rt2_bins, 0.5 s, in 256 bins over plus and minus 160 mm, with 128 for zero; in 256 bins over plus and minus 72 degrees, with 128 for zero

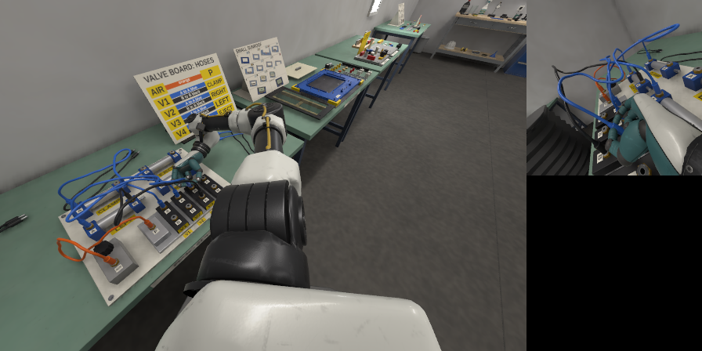R 278 -426 82, -41 85 -34, 90 43 0, 2, tips 18 34 106, 18 57 108, 6 45 62, -11 43 55, -22 42 51. Base. Head -85 49. Camera 16 -84 577, 3 -65 -76, -100 -9 4

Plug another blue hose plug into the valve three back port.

0 128 124 125 128 128 128 254 128 132 126 129 125 126 128 128 129 128 128 128 128 128 128 128 128 128 128 128
